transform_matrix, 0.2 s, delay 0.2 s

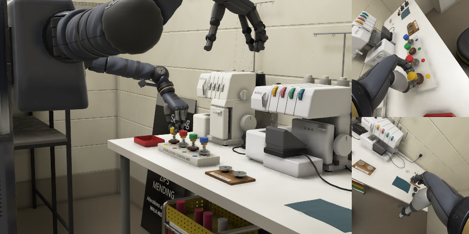R 380 -362 1138, 0 0 -100, 100 0 0, 96, tips 15 -12 123, 21 106 124, 4 106 125, -13 107 122, -28 104 102. L 554 320 830, 0 1 -100, -28 96 1, 21, tips 15 -29 124, 23 -65 124, 7 -66 125, -10 -43 56, -22 -42 51. Base. Camera -169 -1252 1134, 42 90 -15, 91 -42 1
right matrix: 0.001 1.000 -0.002 0.380 1.000 -0.001 0.000 -0.362 0.000 -0.002 -1.000 1.138; gripper: 0.096; thumb: 0.015 -0.012 0.123; index: 0.021 0.106 0.124; middle: 0.004 0.106 0.125; ring: -0.013 0.107 0.122; little: -0.028 0.104 0.102
left matrix: -0.961 -0.278 -0.002 0.554 -0.278 0.961 0.011 0.320 -0.002 0.011 -1.000 0.830; gripper: 0.021; thumb: 0.015 -0.029 0.124; index: 0.023 -0.065 0.124; middle: 0.007 -0.066 0.125; ring: -0.010 -0.043 0.056; little: -0.022 -0.042 0.051
base: 0.000 0.000 0.000

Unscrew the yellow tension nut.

right matrix: 0.001 1.000 -0.001 0.380 1.000 -0.001 -0.001 -0.362 -0.001 -0.001 -1.000 1.138
left matrix: -0.608 -0.794 0.002 0.553 -0.794 0.608 0.004 0.319 -0.004 0.001 -1.000 0.832; gripper: 0.006; thumb: 0.018 -0.050 0.116; index: 0.022 -0.056 0.122; middle: 0.005 -0.055 0.121; little: -0.021 -0.041 0.051
